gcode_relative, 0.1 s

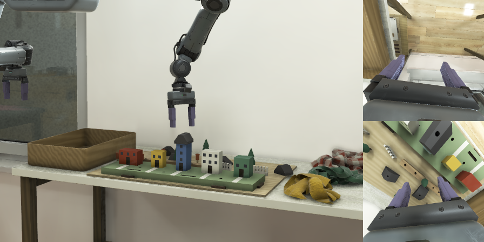R 270 -380 182, -8 -9 -99, -78 63 0, 70. L 300 420 239, 0 0 -100, 11 99 0, 94. Base. Camera -1746 -1240 517, 91 39 -15, 40 -92 1

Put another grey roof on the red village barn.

T1 G91 G1 X11.3 Y5.3 Z-7.3 A-0.4 B0.5 C-3.7 S69.8
